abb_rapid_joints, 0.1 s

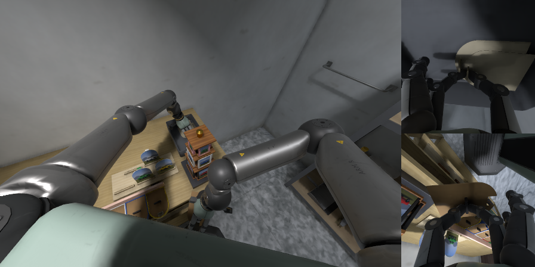R joints 79 8 -107 131 -70 -27 25, 243 48 120, -1 24 -97, -100 -4 0, 0, tips 0 -12 143, 23 77 145, 0 5 146, -23 77 145. L joints 72 17 -91 27 -61 12 -45, 710 214 41, 13 -29 -95, 83 55 -5, 2, tips 0 9 143, 23 -79 145, 0 -10 146, -23 -79 145. Torso joints 821. Base. Head 11 50. Camera 130 16 744, 63 12 -77, 19 -98 0
T_ROB_R: MoveAbsJ [78.7,8.0,-106.7,130.5,-69.9,-27.2,25.0], vmax, fine, tool0;
T_ROB_R: g_MoveTo 0.0;
T_ROB_R: Set_thumb [0.0,-12.3,143.3];
T_ROB_R: Set_index [23.0,77.2,145.5];
T_ROB_R: Set_middle [0.0,5.4,145.7];
T_ROB_R: Set_ring [-23.0,77.5,144.8];
T_ROB_L: MoveAbsJ [71.8,16.7,-90.6,27.0,-61.0,12.5,-45.2], vmax, fine, tool0;
T_ROB_L: g_MoveTo 1.5;
T_ROB_L: Set_thumb [0.0,8.7,143.0];
T_ROB_L: Set_index [23.0,-78.5,145.0];
T_ROB_L: Set_middle [0.0,-10.5,145.9];
T_ROB_L: Set_ring [-23.0,-79.2,144.9];
Set_torso [821.4];
Set_base [0.0,0.0,0.0];
Set_head [11.2,50.0];

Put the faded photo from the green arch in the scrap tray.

T_ROB_R: MoveAbsJ [78.7,7.9,-106.7,130.6,-70.0,-27.2,25.1], vmax, fine, tool0;
T_ROB_R: Set_thumb [0.0,-0.4,138.0];
T_ROB_R: Set_index [23.0,77.1,145.6];
T_ROB_R: Set_middle [0.0,-14.7,134.7];
T_ROB_R: Set_ring [-23.0,77.6,144.7];
T_ROB_L: MoveAbsJ [72.4,19.2,-88.6,31.9,-62.3,10.0,-43.8], vmax, fine, tool0;
T_ROB_L: g_MoveTo 34.4;
T_ROB_L: Set_thumb [0.0,30.6,144.6];
T_ROB_L: Set_index [23.0,-95.3,135.6];
T_ROB_L: Set_middle [0.0,-26.3,145.9];
T_ROB_L: Set_ring [-23.0,-97.0,134.0];
